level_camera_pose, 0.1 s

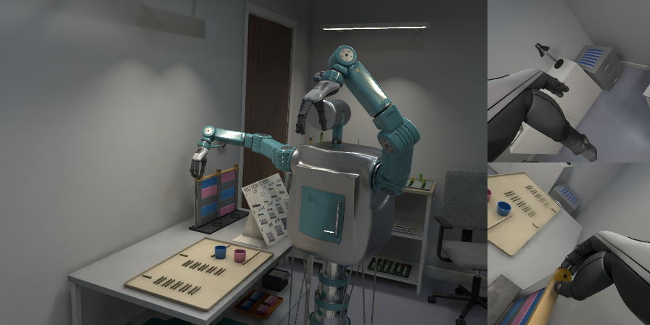R -205 467 2098, 0 100 -1, -49 0 -87, 22, tips 15 28 124, 21 65 126, 4 65 126. L 202 126 1237, 0 100 0, 70 0 71, 96, tips 15 12 123, 21 -106 124, 4 -106 125. Base. Camera 750, 1 18 98, 100 -4 0
R449617774500600499451500413022t500500500i500500500m500500500 L550531559500600500570500571096t500500500i500500500m500500500 B500500500

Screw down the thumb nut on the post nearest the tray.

R449617775500600499441500419007t501503499i499492499m500498499
